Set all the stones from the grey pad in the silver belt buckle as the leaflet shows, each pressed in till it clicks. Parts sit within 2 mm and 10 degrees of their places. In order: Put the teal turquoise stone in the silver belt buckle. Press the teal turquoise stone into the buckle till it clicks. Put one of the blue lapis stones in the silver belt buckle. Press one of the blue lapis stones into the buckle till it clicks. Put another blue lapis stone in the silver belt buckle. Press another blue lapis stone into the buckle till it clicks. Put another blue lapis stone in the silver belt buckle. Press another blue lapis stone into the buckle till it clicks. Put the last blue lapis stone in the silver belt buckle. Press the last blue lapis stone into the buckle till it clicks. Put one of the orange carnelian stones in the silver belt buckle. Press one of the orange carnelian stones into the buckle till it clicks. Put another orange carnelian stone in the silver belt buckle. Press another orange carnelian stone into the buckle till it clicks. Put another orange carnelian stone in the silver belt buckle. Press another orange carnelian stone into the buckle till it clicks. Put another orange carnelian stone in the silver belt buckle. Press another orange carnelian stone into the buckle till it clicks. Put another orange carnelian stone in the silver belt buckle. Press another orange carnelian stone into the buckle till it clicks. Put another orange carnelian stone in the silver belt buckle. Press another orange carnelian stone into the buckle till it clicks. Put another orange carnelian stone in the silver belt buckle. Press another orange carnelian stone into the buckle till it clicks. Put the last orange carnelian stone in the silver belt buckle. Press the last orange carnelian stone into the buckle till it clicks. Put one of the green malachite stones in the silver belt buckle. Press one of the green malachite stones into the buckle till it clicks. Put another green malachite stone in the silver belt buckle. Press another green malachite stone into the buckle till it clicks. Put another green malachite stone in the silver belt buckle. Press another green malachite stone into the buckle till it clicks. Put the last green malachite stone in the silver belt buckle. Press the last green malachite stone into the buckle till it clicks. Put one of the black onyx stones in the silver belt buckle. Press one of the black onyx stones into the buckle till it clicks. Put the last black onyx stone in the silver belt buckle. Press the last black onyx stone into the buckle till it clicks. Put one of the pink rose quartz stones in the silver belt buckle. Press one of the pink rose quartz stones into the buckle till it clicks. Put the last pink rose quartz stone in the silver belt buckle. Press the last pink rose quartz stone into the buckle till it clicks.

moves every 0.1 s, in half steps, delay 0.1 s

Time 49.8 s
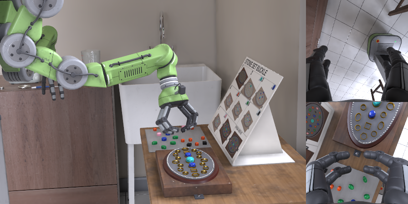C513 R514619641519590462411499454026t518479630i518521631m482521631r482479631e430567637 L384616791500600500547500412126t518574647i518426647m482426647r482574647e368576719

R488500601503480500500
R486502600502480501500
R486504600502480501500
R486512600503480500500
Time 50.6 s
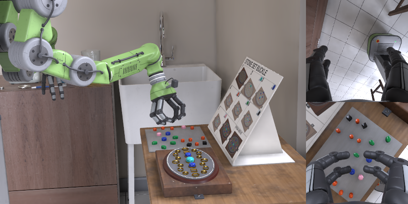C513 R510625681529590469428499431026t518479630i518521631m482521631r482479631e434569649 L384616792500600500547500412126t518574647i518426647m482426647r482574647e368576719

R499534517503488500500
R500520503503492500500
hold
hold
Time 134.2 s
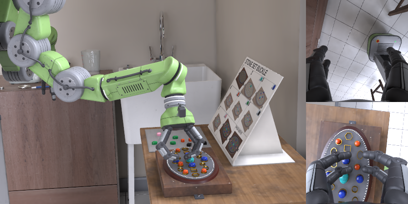C513 R512622579508590458402500481014t518485631i518516631m482516631r482485631e433574626 L384616791500600500547500412126t518574647i518426647m482426647r482574647e368576719

R498500499t500503500i500495500m500495500r500505500
Rt500503500i500495500m500495500r500505500
R497502500t500503500i500495500m500495500r500505500
Rt500504500i500495500m500495500r500505500
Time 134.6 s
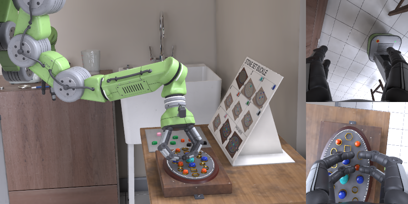C513 R512623579508590458402500481005t518489631i518510631m482510631r482490631e433574626 L384616791500600500547500412126t518574647i518426647m482426647r482574647e368576719

R498502499t500504500i500495500m500495500r500505500
R500510497t500504500i500495500m500495500r500504500
R498518496i500499500m500499500r500501500
R498526493t500504497i500492495m500492496r500508496
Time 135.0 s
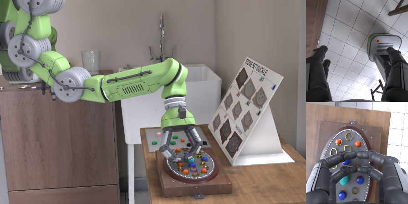C513 R512623579508590458402500481000t518493631i518507632m482507630r482493631e434574625 L384616791500600500547500412126t518574647i518426647m482426647r482574647e368575719

R499534492502500501500t500502498i500496497m500495498r500505498
R498532493
Rm500496501
Rr500504501
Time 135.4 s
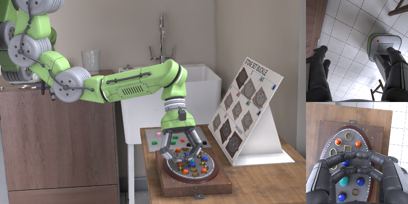C513 R512624578509591459402501481000t518493631i518506630m482507627r482494628e434575625 L383617792500600500547500412126t518574647i518426647m482426647r482574647e368576719

R497528495
R497526495
R497512497t500498499i500501499m500500502r500500502
R498494506t500492500i500508500m500507503r500493503
R503480531497496500500t500488502i500513501m500512503r500488503
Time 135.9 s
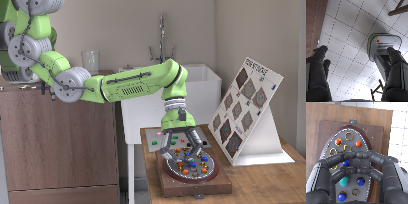C513 R512624579508591459402500481000t518492630i518506630m482506628r482494628e434575625 L384616792500600500547500412126t518574647i518426647m482426647r482574647e368576719

R510466560497488500500t500491501i500511501m500512502r500488502
R513472588498480499500t500496500m500507501
R515484605500476500500r500497500
R517496612500474500500
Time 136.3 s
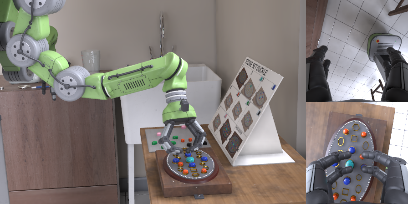C513 R515620592512591459404500472020t518482631i518518631m482518631r482482631e432574629 L384616791500600500547500412126t518574647i518426647m482426647r482574647e368576719

R520498612500472500500
R521502610500472500500
R520500609503472500500
R519500610503472500500
